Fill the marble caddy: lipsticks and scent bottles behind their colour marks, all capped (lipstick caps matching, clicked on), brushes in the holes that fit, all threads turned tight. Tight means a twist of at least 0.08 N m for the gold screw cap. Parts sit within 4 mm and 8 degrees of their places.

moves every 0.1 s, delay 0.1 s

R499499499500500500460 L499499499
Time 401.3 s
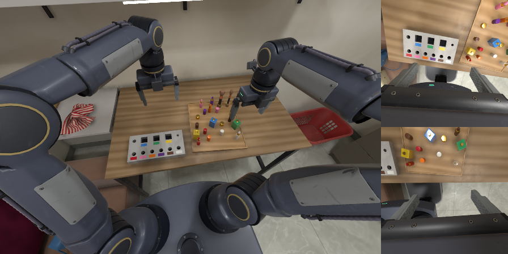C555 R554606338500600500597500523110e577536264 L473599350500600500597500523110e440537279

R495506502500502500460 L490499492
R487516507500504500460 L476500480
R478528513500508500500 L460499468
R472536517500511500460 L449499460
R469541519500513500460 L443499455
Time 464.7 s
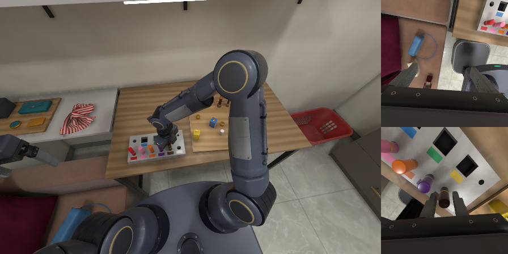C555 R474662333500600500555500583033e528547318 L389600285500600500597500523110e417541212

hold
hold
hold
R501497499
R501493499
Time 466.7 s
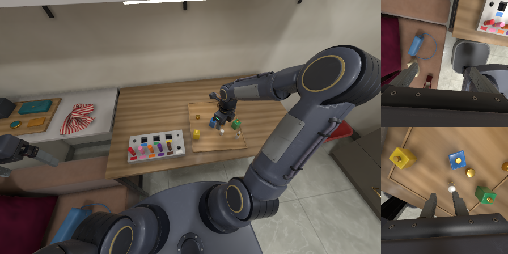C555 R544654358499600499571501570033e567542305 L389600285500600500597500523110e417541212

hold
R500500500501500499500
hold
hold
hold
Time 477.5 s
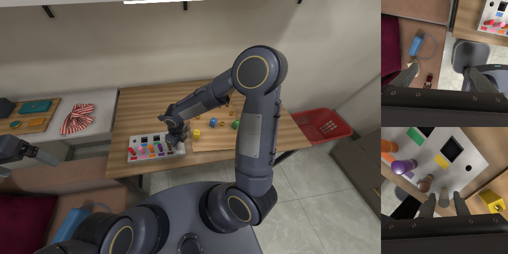C555 R486661335500600499556500583037e538546319 L389600285500600500597500523110e417541212

R501493499
R501480499
R503467501500498500500
R517464510501489500500
R535469521500479500500
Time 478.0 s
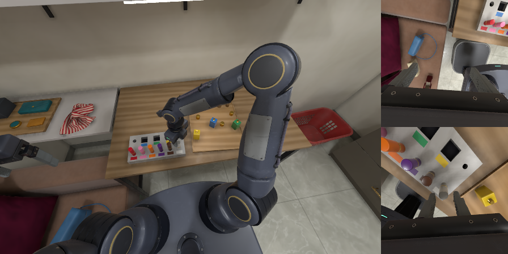C555 R488650336500600500550500586037e545542313 L389600285500600500597500523110e417541212

R549483531500471500500
R555495535500465500500
R557503536500462500500
R559505537500460500500
R558506536500461500500
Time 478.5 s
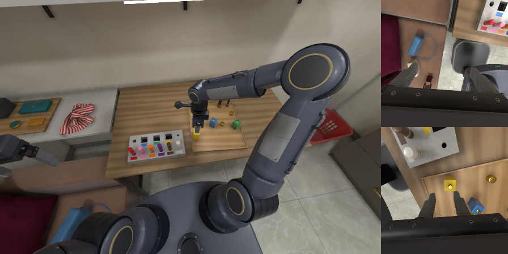C555 R515647354500600500492500600037e564544311 L389600285500600500597500523110e417541212

R558508536501460500500
R558510536501460500500
R554511534501462500500
R547512530500467500500
R536512523500474500500
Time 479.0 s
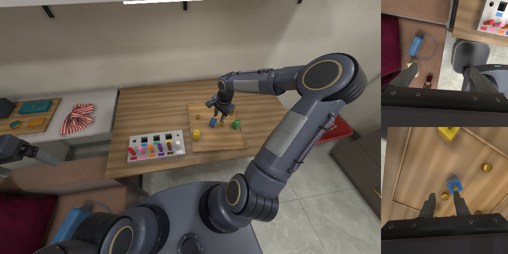C555 R544652372499600499432500574037e576551315 L389600285500600500597500523110e416541212

R519507512501485499500
R506502503501494499500
R500499499
hold
R500503499
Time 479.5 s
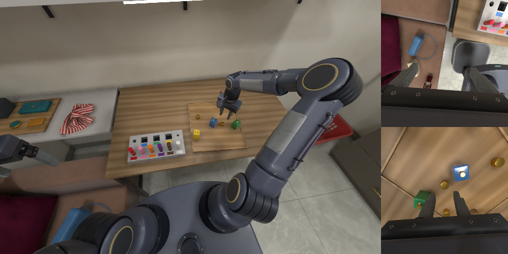C555 R549654375500600500423500564037e578554316 L389600285500600500597500523110e417541212

R499520499
R499538499
R499543499
R499535499
R500519499
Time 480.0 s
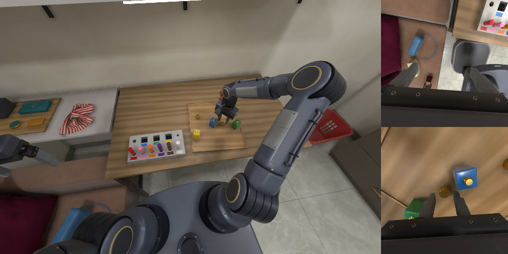C555 R548672375500600499423500564037e578561324 L389599285500600500597500523110e417541212

R500506499
hold
R500499499
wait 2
R501501499500500500463
R501502499
R501502499
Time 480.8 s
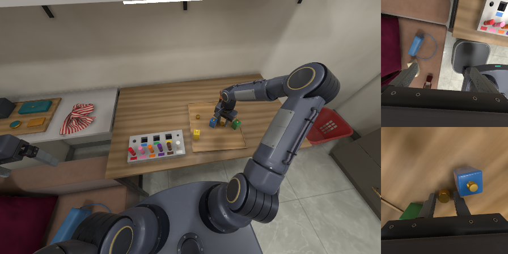C555 R548673375500600500423500564037e578562325 L389600285500600500597500523110e417541212

hold
hold
hold
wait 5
R500498499
R500490499
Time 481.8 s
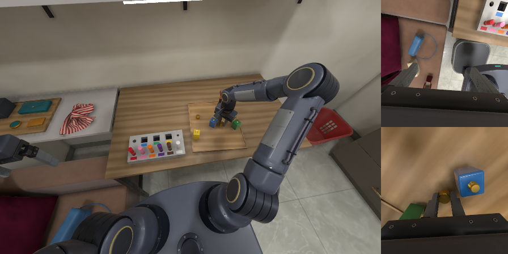C555 R548673375500600500423500564024e578562325 L389600285500600500597500523110e417541212

R500480499500498501500
R500471500500490500500
R499466500500479500500
R495464499500465500500
R490465498500455500500e508494488
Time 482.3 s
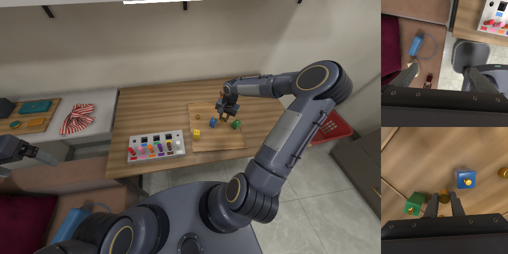C555 R547657375500600500405500532024e579556318 L389600285500600500597500523110e417541212

R480474498500450500500
R472485498500450501500
R472498498500456501500
R478505498501465500500
R487505498500480500500
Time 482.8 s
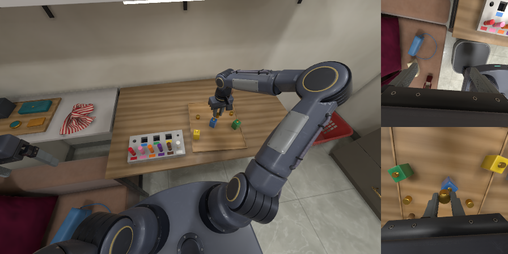C555 R536653374500600500408500462024e580558320 L389600285500600500597500523110e417541212

hold
hold
hold
R500507499
R500513499
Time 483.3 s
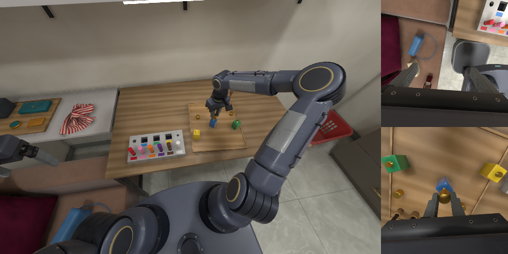C555 R534654374500600500410500456024e580559322 L389600285500600500597500523110e417541212

R500512499
R500507500
R501505499
R501505499500503500500
R501504499500517500500
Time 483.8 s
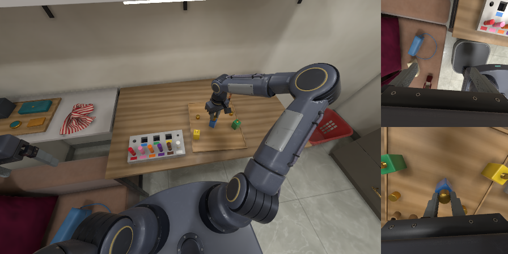C555 R534658375500600500410500457024e580561323 L389600285500600500597500523110e417541212

R501504499500534500500
R501504499500549500500
R501504499500559500500
R501504499500562500500
R501504499500563500500
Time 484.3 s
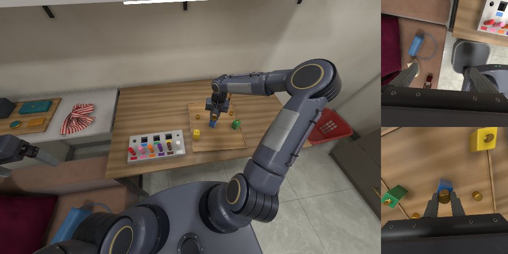C555 R534658375500600500413500549024e574557322 L389600286500600500597500523110e417541212

R501504499500563500500
R501504499499563500500
R501504499499564500500
R501504499500563500500
R501504499500563500500
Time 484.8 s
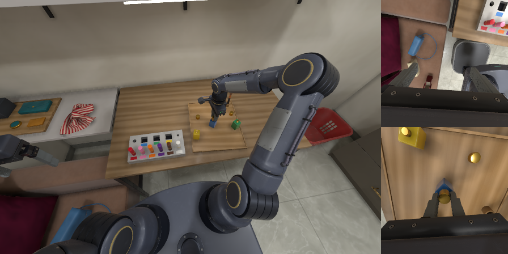C555 R534658375500600500494500600024e567552321 L389600286500600500597500523110e417541212

R501504499500563500500e488496500
R501504500500563500500
R501504500500563500500
R501504500500564500500
R501504500500564500500
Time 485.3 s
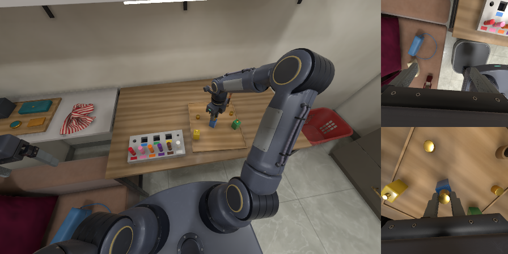C555 R534658375500600500587500550024e560549320 L389600286500600500597500523110e417541212

R501504499500563500500
R501504500500563500500
R501504500500563500500
R501504500500563501500
R501504499500562501500
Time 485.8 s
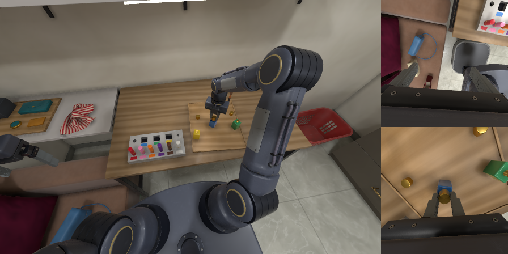C555 R534658375500600500583500444024e551547319 L389600286500600500597500523110e417541212

R501504499500563500500
R501504499500564500500
R501504499500563500500
R501504499499564500500
R502504499499564500500
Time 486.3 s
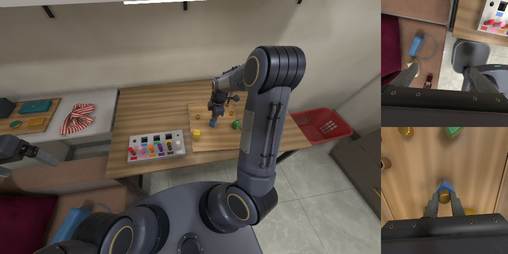C555 R534658375500600500487500401024e541546318 L389600286500600500597500523110e417541212

R502504499500563500500
R501504499500563500500e478503500
R501504499499557500500e480504501
R501504499499546500500e482504501
R501504499500527500500
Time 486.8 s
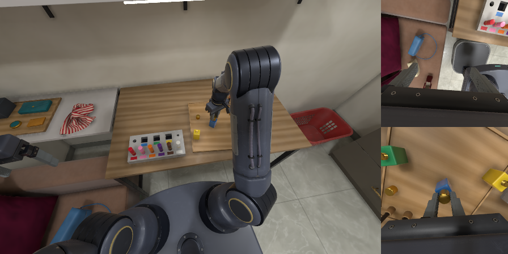C555 R534658375499600500409499458024e531547317 L389600285500600500597500523110e417541212

R501504499500511500500
hold
hold
R501494499500496500500
R500484499500489500500
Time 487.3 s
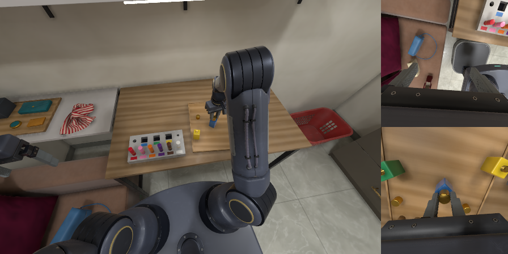C555 R534658374500600500406500465024e530546317 L389600285500600500597500523110e417541212

R496474498500472500500
R492471496500456500500
R487471495500447500500
R483475494500446500500
R478478493500445500500
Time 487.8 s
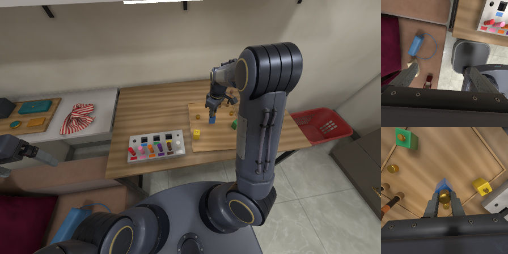C555 R529645373500600500455500411024e537540309 L389599285500600500597500523110e417541212

R476481492500445500500
R475484492500446500500
R474486492500445501500
R472489491500445501500
R471490490500445500500
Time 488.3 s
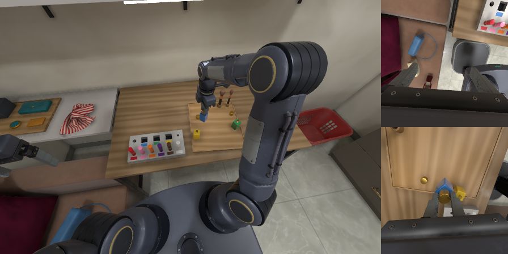C555 R515637369500600500549500413024e542539307 L389600285500600500597500523110e417541212

R471491490500445500500
R471492490500445500500
R471494490500445501500
R471494491500445501500
R471495491500445500500
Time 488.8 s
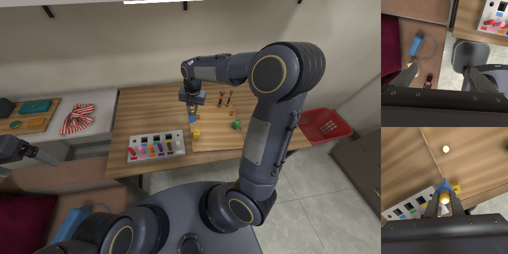C555 R499633364500600500600500503024e542540308 L389600285500600500597500523110e417541212

R471496490500445500500
R470498490500445500500
R470498490500445500500
R470499490500446501500
R470499490500444501500
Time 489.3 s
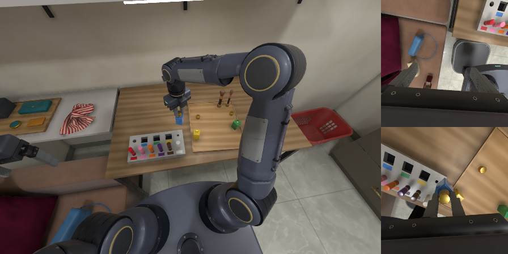C555 R483632360500600500553501585024e539543313 L389600285500600500597500523110e417541212

R471500490501445500500
R471501491501446500500
R471502491500446500500
R472503491500446501500
R472503490500446501500
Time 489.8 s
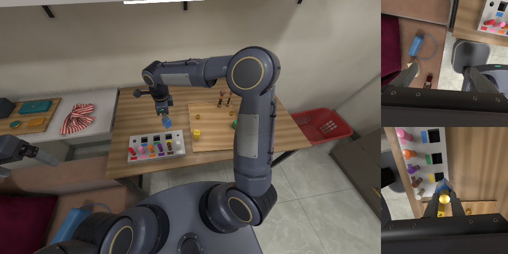C555 R469633356500600500468500595024e533548320 L389600285500600500597500523110e417541212

R471504490500445500500
R471505491500446500500
R471506490500444501500
R472507491501445501500
R473509491501445501500
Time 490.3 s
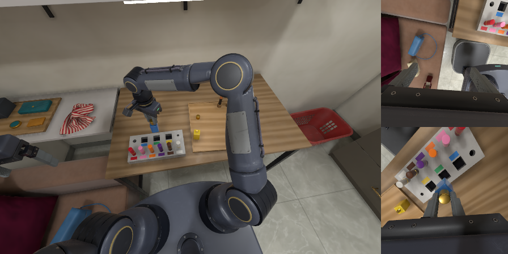C555 R452637351500600500401500516024e525557327 L389600285500600500597500523110e417541212

R473511491500445500500
R474514491500445500500
R477517492500446501500
R480519493500447501500
R487519496500454501500
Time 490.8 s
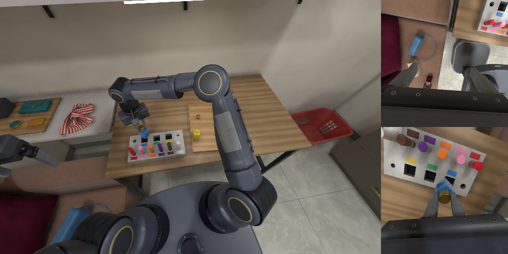C555 R440645347500600500424500434024e515568333 L389600285500600500597500523110e417542212

R493517497501463501500
R498511499501479500500
R500503499500492500500
hold
hold
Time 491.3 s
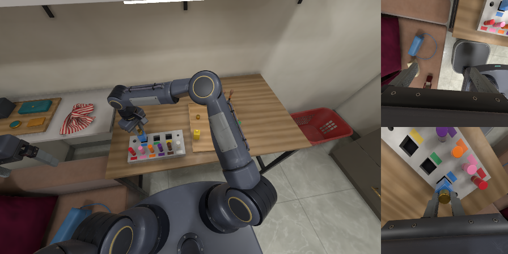C555 R438650347500600500452500412024e513572335 L389600285500600500597500523110e417542212

hold
R502503499
R502506499500499500500
R502509499
R501508500
R501509500
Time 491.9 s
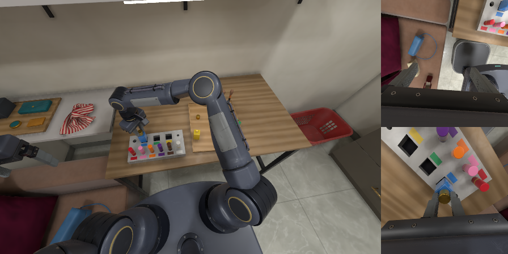C555 R438653347500600500453500412024e513573335 L389600285500600500597500523110e417541212

R501510499
R501509499e499507504
R501507499
R502504500
hold
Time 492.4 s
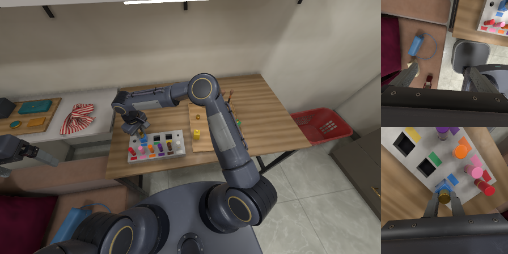C555 R438657347500600500453500412024e513576336 L389600285500600500597500523110e417541212

hold
hold
R501500499500517500500
R501500499500536500500
R501500499500551499500
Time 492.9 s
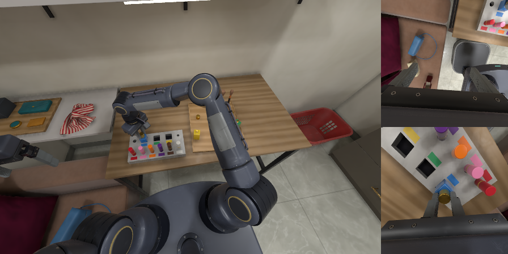C555 R438658347499600500439499421024e512575336 L389600285500600500597500523110e417541212

R501500499500557499500
R501500499500561500500
R501500500500562500500
R501500500500563500500
R501500499500562500500
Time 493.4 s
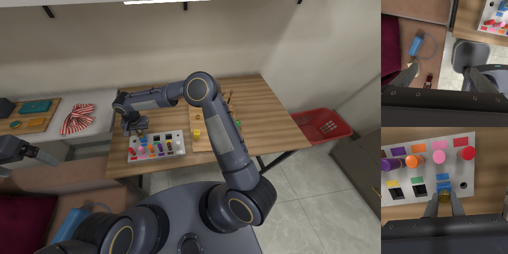C555 R438658347500600500403500524024e509569330 L389600285500600500597500523110e417541212

R501500499500562500500
R501500499500562500500e492493489
R500500500500562500500
R500500500500562500500
R500500500500563500500
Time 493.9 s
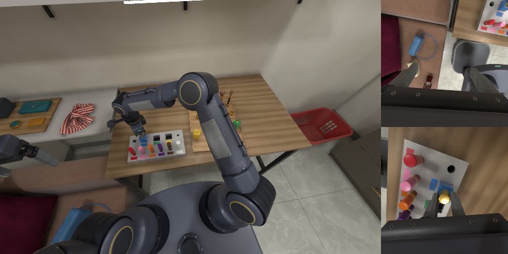C555 R438657347500600500467500594024e505564324 L389600285500600500597500523110e417541212

R501500499500563500500
R501500499500562500500
R501500499500562500500
R501500500500563500500
R501500500500563500500
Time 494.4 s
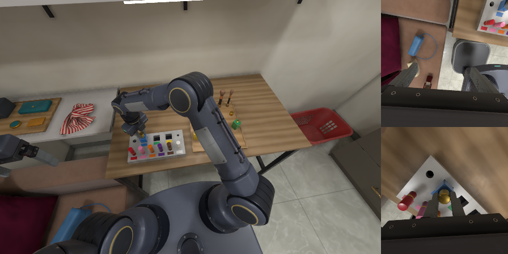C555 R438657347500600500570500571024e499561316 L389600285500600500597500523110e417541212

R501500500500563500500
R501500499501562500500
R501500499501562500500
R501500500501563500500
R501500500500562500500
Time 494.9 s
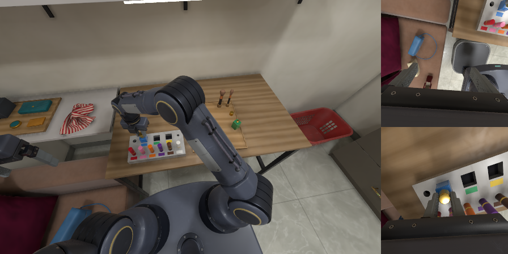C555 R438658347500600500594500467024e493559307 L389600285500600500597500523110e417541212

R501500500500561500500
R501500499500563500500
R501500499501563500500
R501500499501562500500
R501500499500560500500
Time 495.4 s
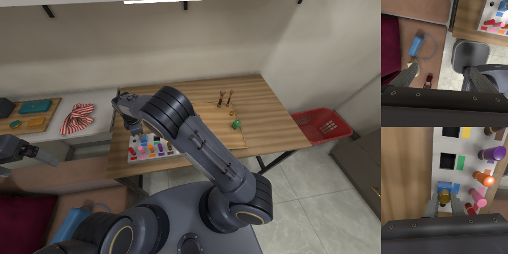C555 R438658347500600500501500400024e487560299 L390600285500600500597500523110e417541212

R501500500500554500500
R501500499500546500500
R501500499500528500500
hold
hold
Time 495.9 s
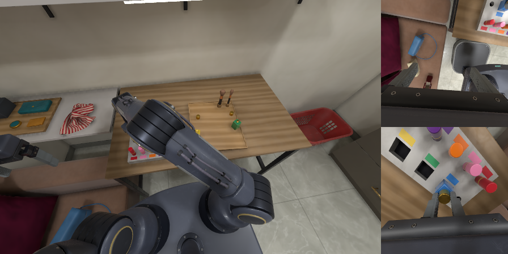C555 R438658347500600500441500420024e483562294 L390600285500600500597500523110e417541212

hold
R501499499500499500510
R501498499500498500509
hold
hold
R501499500
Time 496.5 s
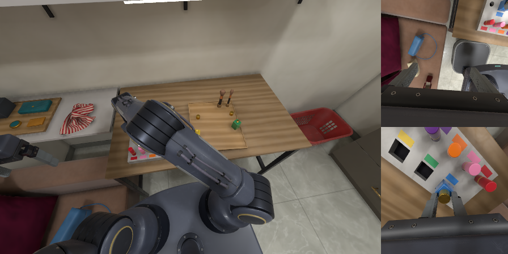C555 R438657347500600500442500418033e483562294 L390600285500600500597500523110e417541212

R501499500500497500500
R501500500500483500500
R501500499500466501500
R501499499500451501500
R501498499500442500500
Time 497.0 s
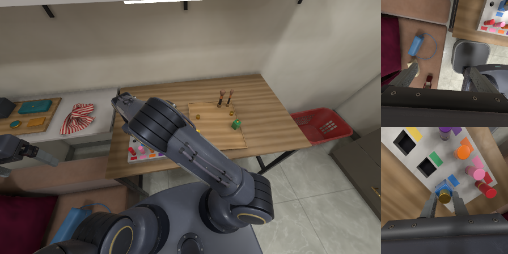C555 R438658347500600500471500404033e486561297 L390600285500600500597500523110e417541212

R501499500501438500500
R501499500500437501500
R501499499500437500500
R501499499500437500500
R501499499500438500500
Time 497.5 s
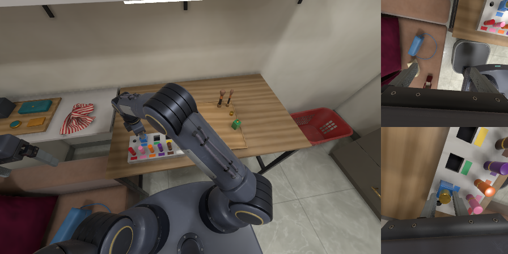C555 R438657347500600500573500432033e492559306 L390600285500600500597500523110e417541212

R502499500500439500500
R501500499500438500500
R501500499500438500500
R501499499500437500500
R501499500500437500500
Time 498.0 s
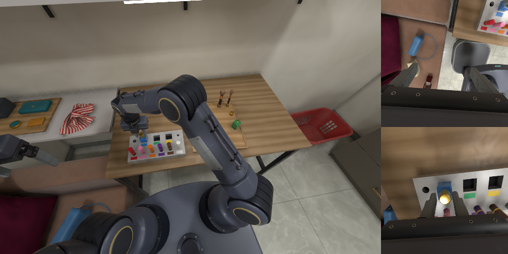C555 R438658347500600500589500545033e498560314 L389600285500600500597500523110e417541212

R501499499500438500500
R501500499500437500500
R501499499500437500500
R501499500500438500500
R501499500500439500500
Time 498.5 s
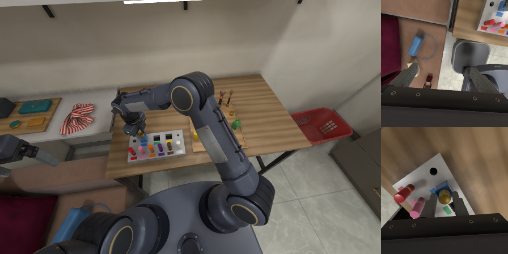C555 R438657347500600500498500600033e504563322 L389600285500600500597500523110e417541212

R501500499500439500500
R501500499500438500500
R502500499500438500500
R502499499500437500500
R501499499500437500500
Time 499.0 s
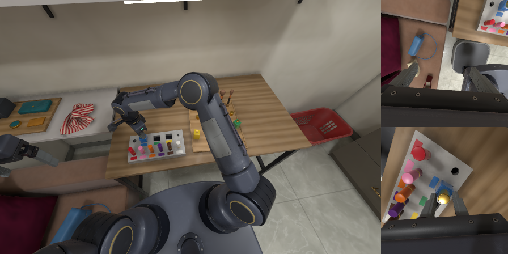C555 R438658347500600500416500554033e508568329 L389600285500600500597500523110e417541212

R501499499500437500500
R501499500500437500500e508514514
R501500500500437500500
R501500500500439501500
R501499499500445501500
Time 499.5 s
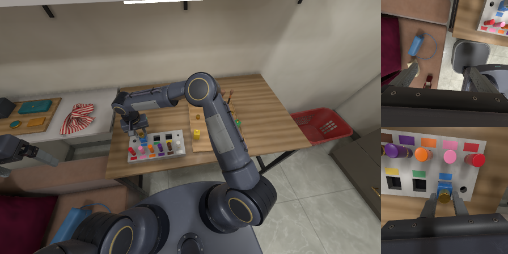C555 R438658347500600500415500448033e512574335 L389600285500600500597500523110e417542212

R501499499500455500500
R501499499500473500500
R501499499500490500500
hold
hold
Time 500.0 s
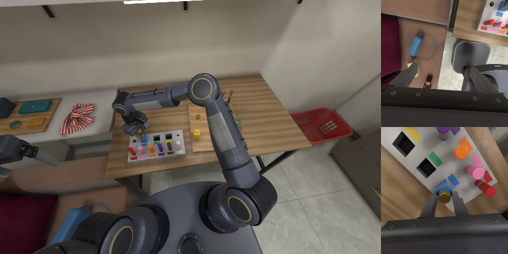C555 R438657347500600500454500411033e512576336 L389600285500600500597500523110e417542212

R501500500500501500467
R501500500500502500500
hold
R501499499
hold
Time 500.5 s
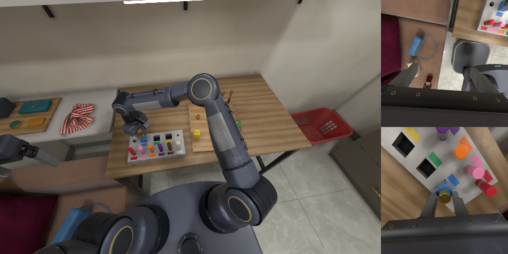C555 R438658347500600500452500412024e512576336 L389600285500600500597500523110e417542212

hold
hold
R501499499500503500500
R501499499500517500500
R501499499500533500500
R501499499500547501500
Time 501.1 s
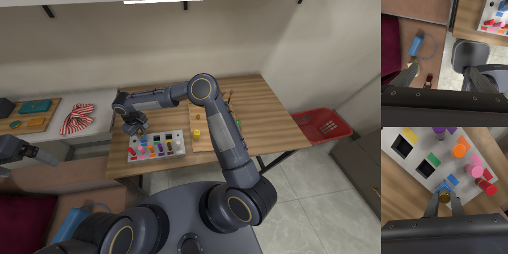C555 R438658347500600500439500421023e512575335 L389600285500600500597500523110e417542212

R501499499500555500500
R501499499500560500500
R500499499500560500500
R501499499500561500500
R500499499500561500500e495492491
